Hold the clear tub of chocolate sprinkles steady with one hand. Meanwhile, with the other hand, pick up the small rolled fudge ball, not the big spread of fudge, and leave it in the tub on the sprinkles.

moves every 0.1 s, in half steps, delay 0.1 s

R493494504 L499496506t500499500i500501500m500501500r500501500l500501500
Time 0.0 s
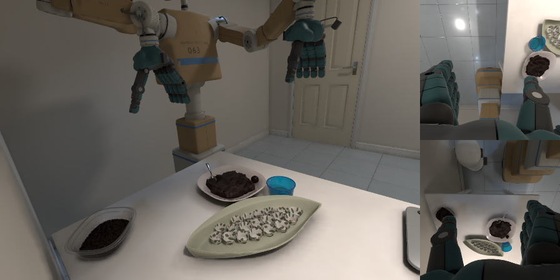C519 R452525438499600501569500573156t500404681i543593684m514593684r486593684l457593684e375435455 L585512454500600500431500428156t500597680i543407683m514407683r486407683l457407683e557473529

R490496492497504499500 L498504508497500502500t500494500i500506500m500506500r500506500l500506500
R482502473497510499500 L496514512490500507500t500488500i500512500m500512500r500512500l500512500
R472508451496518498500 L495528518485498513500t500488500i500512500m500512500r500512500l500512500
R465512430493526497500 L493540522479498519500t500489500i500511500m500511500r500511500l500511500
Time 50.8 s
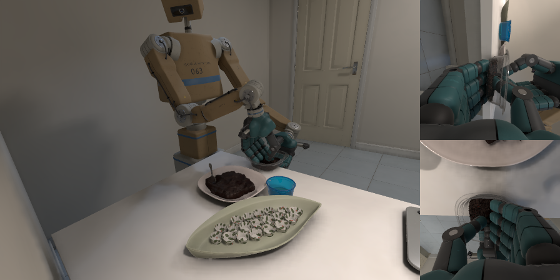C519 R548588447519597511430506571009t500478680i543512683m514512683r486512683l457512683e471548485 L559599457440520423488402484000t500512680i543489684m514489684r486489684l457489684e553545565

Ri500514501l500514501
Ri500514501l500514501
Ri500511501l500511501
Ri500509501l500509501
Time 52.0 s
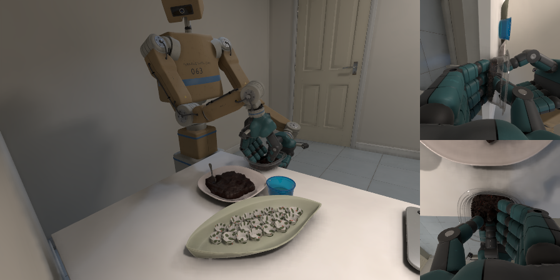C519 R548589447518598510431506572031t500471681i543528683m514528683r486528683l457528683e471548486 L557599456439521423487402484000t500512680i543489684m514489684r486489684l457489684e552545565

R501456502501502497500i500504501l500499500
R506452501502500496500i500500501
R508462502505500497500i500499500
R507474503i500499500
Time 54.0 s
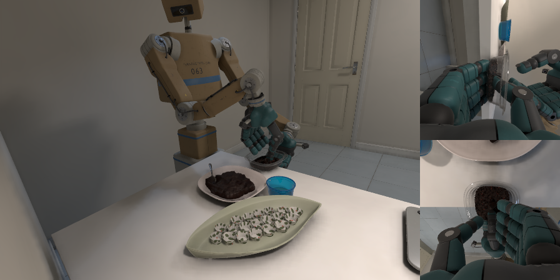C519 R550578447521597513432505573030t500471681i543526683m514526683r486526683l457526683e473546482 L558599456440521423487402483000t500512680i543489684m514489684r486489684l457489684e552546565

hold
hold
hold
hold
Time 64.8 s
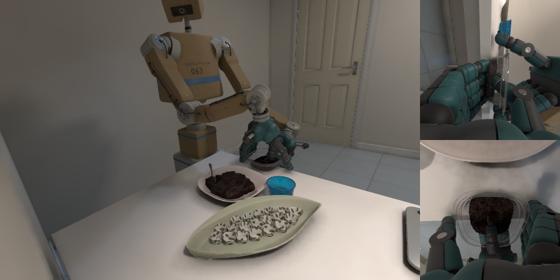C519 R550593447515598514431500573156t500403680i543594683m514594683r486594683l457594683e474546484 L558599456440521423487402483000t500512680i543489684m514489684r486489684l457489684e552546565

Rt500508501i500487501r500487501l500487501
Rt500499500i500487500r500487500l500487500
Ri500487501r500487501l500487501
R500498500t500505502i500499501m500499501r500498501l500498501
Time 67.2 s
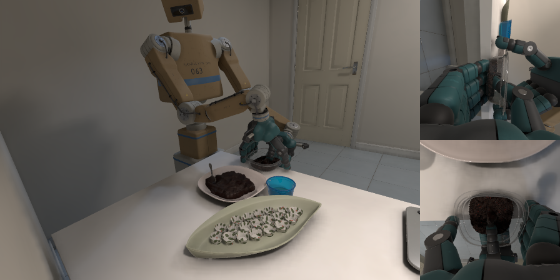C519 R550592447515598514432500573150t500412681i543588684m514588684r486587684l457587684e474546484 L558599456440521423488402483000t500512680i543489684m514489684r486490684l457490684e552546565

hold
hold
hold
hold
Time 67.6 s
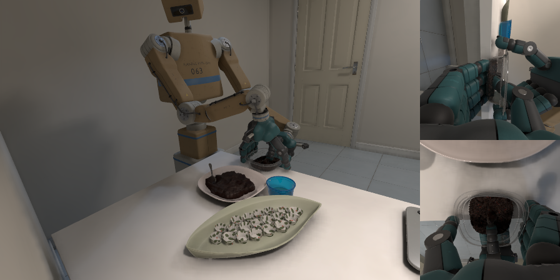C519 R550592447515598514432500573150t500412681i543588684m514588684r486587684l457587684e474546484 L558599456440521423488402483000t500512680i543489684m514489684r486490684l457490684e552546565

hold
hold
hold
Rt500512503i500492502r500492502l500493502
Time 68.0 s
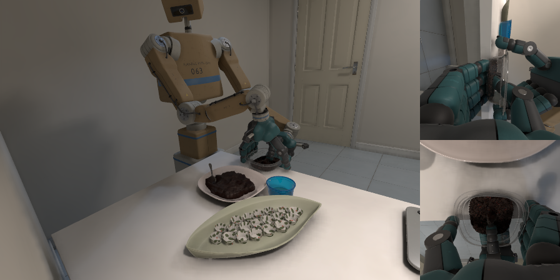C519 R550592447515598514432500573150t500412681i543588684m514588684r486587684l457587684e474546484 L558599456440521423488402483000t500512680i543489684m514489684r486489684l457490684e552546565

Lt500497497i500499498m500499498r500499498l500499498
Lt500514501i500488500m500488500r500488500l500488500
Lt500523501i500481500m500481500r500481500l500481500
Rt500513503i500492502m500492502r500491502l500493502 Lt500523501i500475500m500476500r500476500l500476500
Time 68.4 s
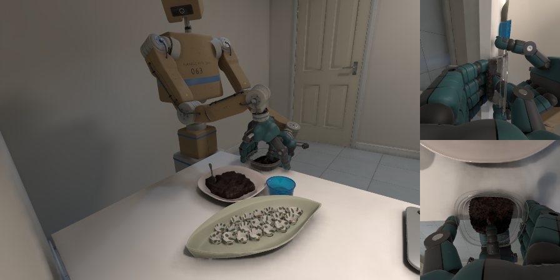C519 R550592447515598514432500573148t500413681i543587684m514587684r486586684l457586684e474546484 L558599456440521423488402483001t500513679i543486683m514486683r486486683l457486683e552546565

Lt500522501i500483500r500483500l500483500
Ri500492502m500492502 Lt500514499i500489499m500489499r500489499l500489499
Rt500511502r500492501l500494501 L498496504t500509500
Ri500493501m500493501l500494501 Li500498500m500498500r500498500l500498500
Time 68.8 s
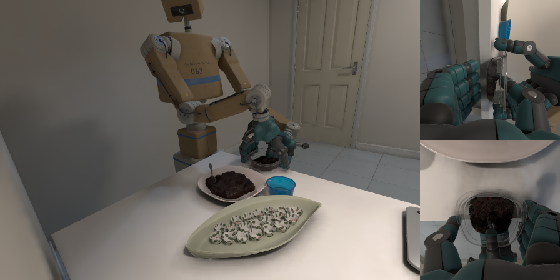C519 R550592447515598514432500573141t500417682i543584684m514584684r486584684l457584684e474546484 L558599456440521423488402484047t500537681i543464684m514464684r486464684l457464684e552545565

Ri500493501m500493501
Rt500510502i500493501m500493501r500493501l500494501
L498494504
Rt500510502i500493501m500493501r500493501l500495501 L498492504
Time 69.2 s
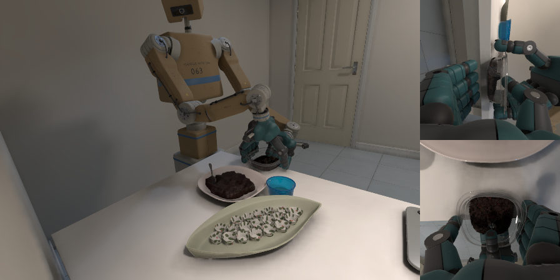C519 R550592447514598514432499573135t500420682i543581684m514581684r486581684l457581684e474545483 L558599456440521423488402484053t500541681i543462684m514462684r486462684l457462684e552545565

L497490502
L497488502
Rt500510501i500494501m500494501r500493501l500495501 L497488502
L498490504
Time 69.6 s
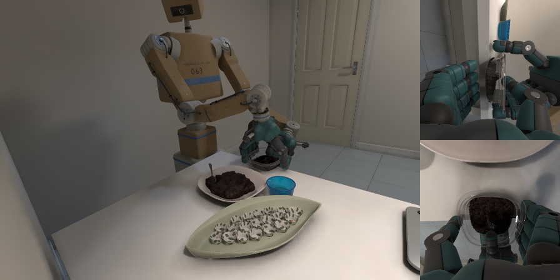C519 R550592447514598515432499573133t500421682i543579684m514579684r486579684l457579684e475545483 L558598456440521423487402483053t500541681i543462684m514462684r486462684l457462684e552546566

L498490504
Rt500510501i500493501m500493501r500493501l500495501 L498490504
L497488502
L498488501
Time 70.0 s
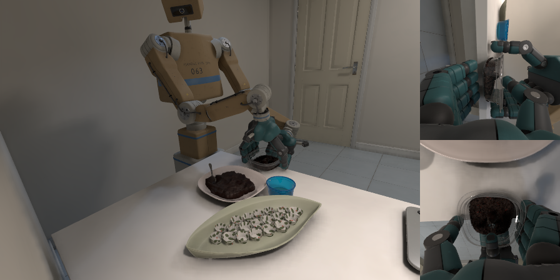C519 R550592447514598515432499573130t500423682i543578684m514579684r486578684l457578684e475545483 L558597456440521423488402483053t500541681i543462684m514462684r486462684l457462684e551547567

Rt500510502i500492501m500492501r500492501l500494501 L498490501
L499488503
L498488504
L498490504
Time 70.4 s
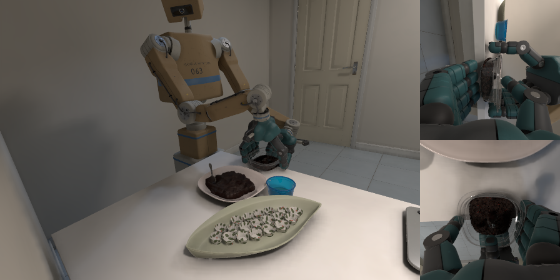C519 R550592447513598515432498573128t500423682i543577684m514577684r486577684l457577684e475545483 L558595456440521423488402483053t500541681i543462684m514462684r486462684l457462684e551547567

Rt500511502r500493501l500495501 L497490502
L497488502
L497490502
L498492504
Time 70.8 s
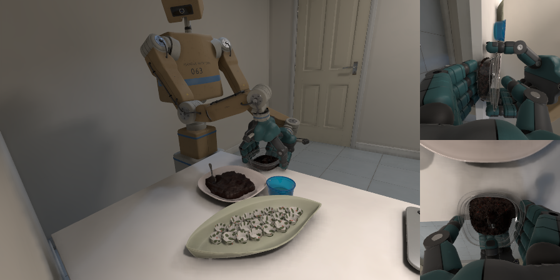C519 R550592447513598515432498573127t500423682i543576684m514576684r486576684l457576684e475545483 L558594456440521423487402483053t500541681i543462684m514462684r486462684l457462684e550548568

hold
hold
hold
L512496518
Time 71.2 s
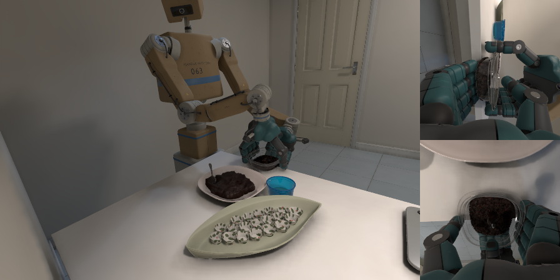C519 R550592447513598515432498573127t500423682i543576684m514576684r486576684l457576684e475545483 L558593456440521423488402483053t500541681i543462684m514462684r486462684l457462684e550548569

L527498537
L543502560
R498498501 L555500574
R497484499 L559498581
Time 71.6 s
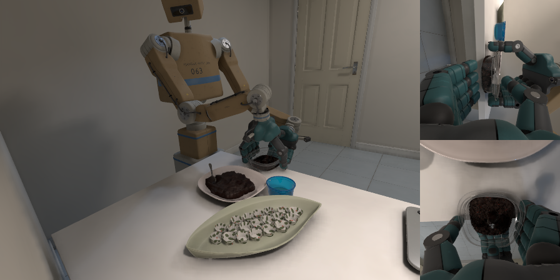C519 R550592447513598515432498573127t500424682i543576684m514576684r486576684l457576684e475545483 L564594463440521423487402483053t500541681i543462684m514462684r486462684l457462684e552550574

R494466494 L557494577
R478454481498510497500 L541494561
R458452466499522498500t500510501i500496501 L526494543
R441458453500530500500 L509494520
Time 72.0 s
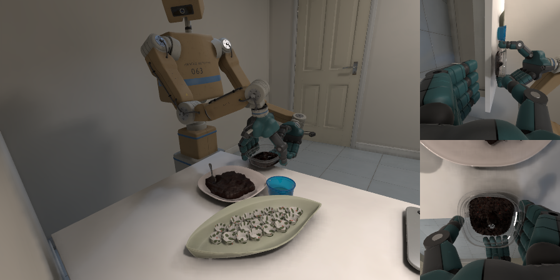C519 R548587445515598513434500575126t500423682i543575684m514575684r486575684l457575684e473545481 L576594479440521422487402483053t500541681i543462684m514462684r486462684l457462684e558551584

R436464444502534499500 L501496504
R432472442502536499500t500508501i500497500m500496500r500495500l500497500
R429478442500536500500t500507501r500496500
R429486444501536502500t500506501i500498500m500497500l500498500 L497496502
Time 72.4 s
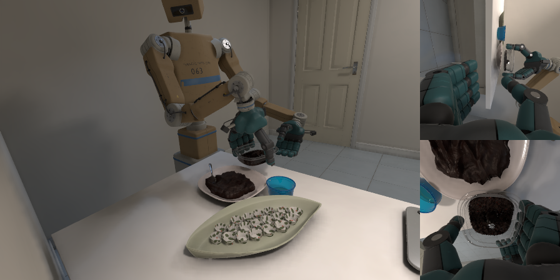C519 R537580435519598509452501588126t500424681i543575684m514575684r486575684l457575684e460545472 L578594482440521423488402484053t500541681i543462684m514462684r486462684l457462684e559550586

R428490447500536500500t500505500i500499500m500498500r500498500l500499500
R428492447500536500500t500503500m500499500
R427492446500536500500t500502500i500500501m500499500r500499500l500500501
R427492446500536500500t500501500i500501500m500500501l500501500 L499496503
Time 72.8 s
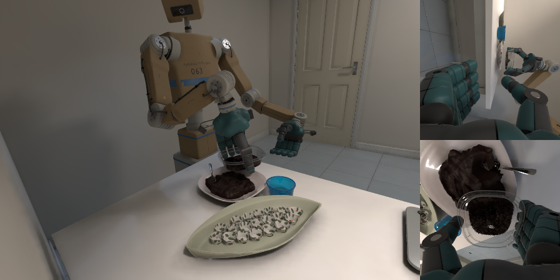C519 R519577421521598504482500598127t500422681i543575684m514575684r486575684l457575684e444543464 L578594482440521423487402484053t500541681i543462684m514462684r486462684l457462684e559550586

R429494449500536500500t500501501r500500501
R430494450498536501500t500501501r500499500
R430496453498534501500t500503501i500499500m500499500l500499500
R430494453498536501500t500506501i500498500m500497500r500497500l500498500
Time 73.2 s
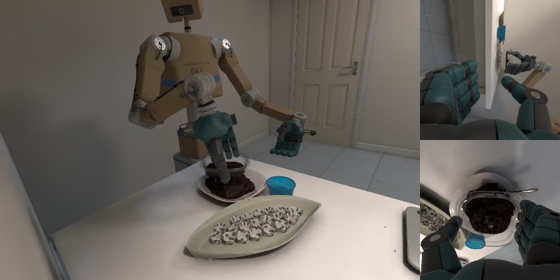C519 R504577408521598498510500599132t500420680i543577684m514577684r486577684l457577684e428538458 L578593482440521423487402483053t500541681i543462684m514462684r486462684l457462684e559550586

R428496454500536500500t500511502i500496501m500496501r500495501l500496501
R430494458500536500500t500512502m500495501
R432496459498536501500t500511502m500496501
R432496459498536501500t500509502r500496501
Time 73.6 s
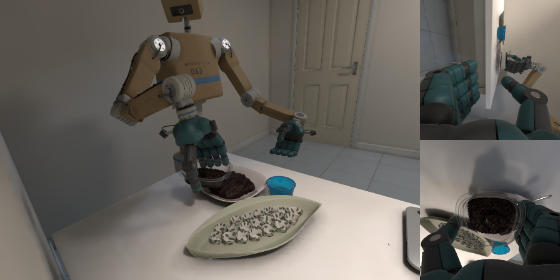C519 R488577398520598493537500593130t500420680i543576684m514577684r486576684l457576684e414532455 L578593482440521423487402483053t500541681i543462684m514462684r486462684l457462684e560550586

R430496460498536501500t500507502
R430496460498536501500i500498500m500498500r500497500l500498500
R431496462500536500500t500506501
R432496464500536500500
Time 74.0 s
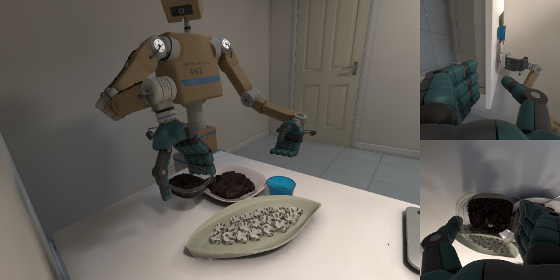C519 R473577388516598487562500579129t500421681i543576684m514576684r486576684l457576684e403525453 L578593482440521423487402484053t500541681i543462684m514462684r486462684l457462684e560550586

R432496464498536501500
R432498464498536501500t500505502
R433496465497536499500t500504501i500499500r500498500l500499500
R430496465498536501500t500503501m500499501r500498501
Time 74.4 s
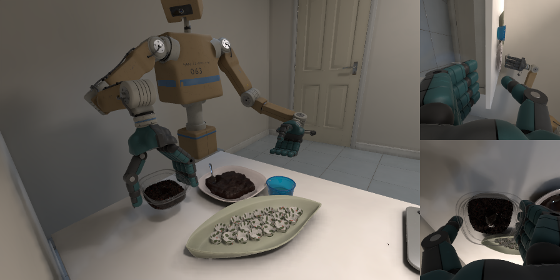C519 R458577379512598483581500558129t500421680i543576684m514576684r486576684l457576684e395518452 L578593482440521423487402484053t500541681i543462684m514462684r486462684l457462684e560550586

R430496465498536501500t500504501
R432498464500536500500t500505501
R432498464500536500500m500497501r500497501
R435500464498536501500t500507502i500497501r500496501l500497501
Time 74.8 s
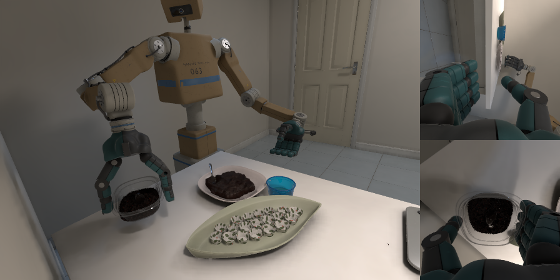C519 R443578370507598481594500533131t500420681i543577684m514577684r486577684l457577684e391513452 L578593482440521423487402483053t500541681i543462684m514462684r486462684l457462684e560550586

R434506467498536501500t500508502m500496501
R438526469498534501500
R448544473498530501500t500509502i500497501r500496501l500497501
R466548485498522501500t500510502i500496501m500496501l500496501
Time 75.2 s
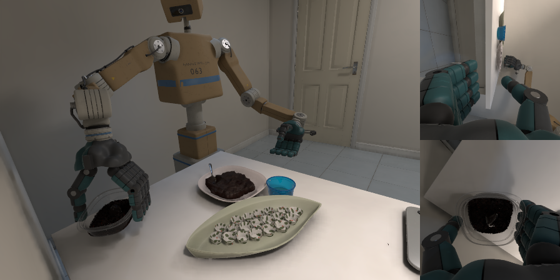C519 R429581362502598479600499506130t500421681i543577684m514577684r486577684l457577684e392511451 L578593482440521423487402483053t500541681i543462684m514462684r486462684l457462684e560550586

R483536492498512501500r500495501
R494524499t500510502
R499514503
R500506507
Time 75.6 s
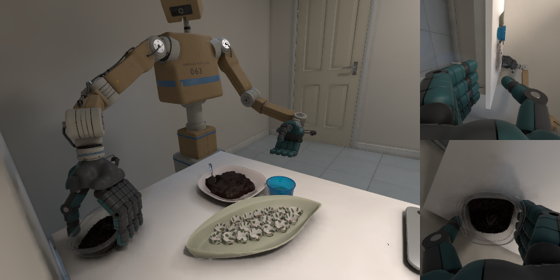C519 R423591358500598479600499495129t500421681i543576684m514576684r486576684l457576684e396515450 L578593482440521423487402483053t500541681i543462684m514462684r486462684l457462684e560550586

R501498504498500501500
hold
hold
hold
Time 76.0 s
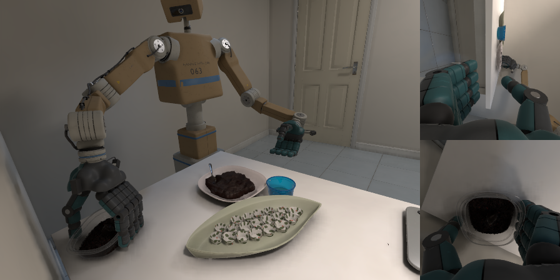C519 R423592359499598479600500495128t500422681i543576684m514576684r486576684l457576684e396516451 L578593482440521423487402483053t500541681i543462684m514462684r486462684l457462684e560550586

hold
hold
L501498502
hold
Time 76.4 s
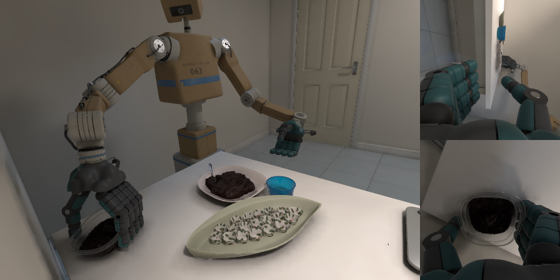C519 R423592359500598479600499495128t500422681i543576684m514576684r486576684l457576684e397516451 L578594482440521423487402483053t500541681i543462684m514462684r486462684l457462684e560550586

hold
hold
hold
hold
